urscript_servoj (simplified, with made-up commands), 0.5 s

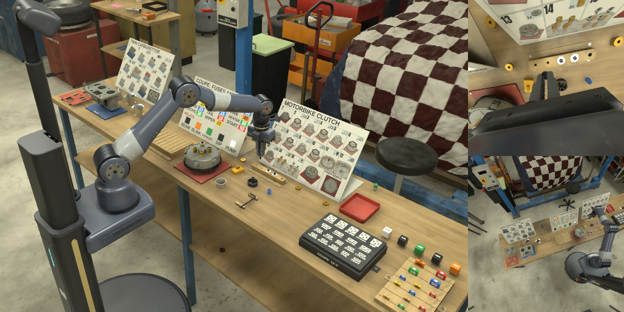R joints 21 57 49 0 74 -27, 628 -216 105, 1 0 -100, 10 -100 0, 8. Torso joints 528. Base. Camera -565 -1216 1099, 60 58 -55, 70 -72 0
servoj([0.3657, 0.9916, 0.8496, 0.0062, 1.2905, -0.4632])
rq_move(235)
set_torso([0.528])
set_base([0.000, 0.000, 0.0000])

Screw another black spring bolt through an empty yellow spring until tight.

servoj([0.2865, 0.7597, 1.1930, 0.0053, 1.1857, -1.2971])
rq_move(254)
